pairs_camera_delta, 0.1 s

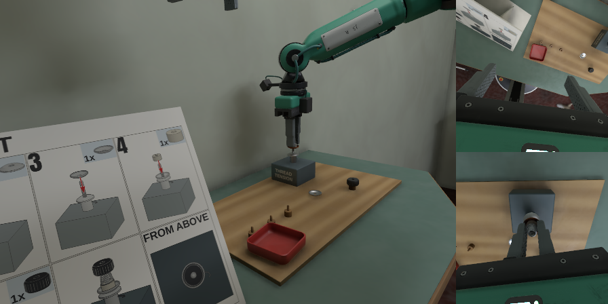R 172 -30 797, 6 96 29, 61 -27 75, 17. L -32 -218 425, 7 96 28, 60 -27 76, 110. Base. Camera 1126, -7 -96 -28

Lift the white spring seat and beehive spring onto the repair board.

R: position x=-4 y=-31 z=-14 rotation rx=+0.1 ry=+0.0 rz=+0.0 grip=-4 | L: position x=+0 y=+0 z=-1 rotation rx=+0.1 ry=+0.0 rz=+0.0
